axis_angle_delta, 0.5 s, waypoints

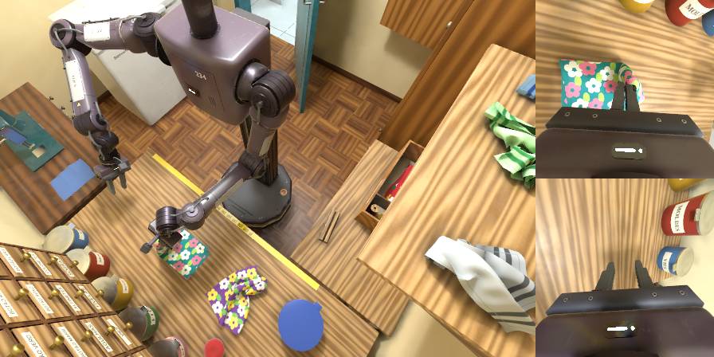R 517 -235 971, 50 14 -86, 87 1 50, 36. L 570 61 951, 37 -25 -90, -8 -97 23, 3. Base. Camera 471 504 1879, -32 -26 -91, -57 82 -4

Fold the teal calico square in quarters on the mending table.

right position: 0.0 0.0 0.0
left position: 0.1 3.4 -0.6; rotation: -0.90 -0.02 -0.44 4.3; gripper: 0.5
base: 0.0 0.0 0.0
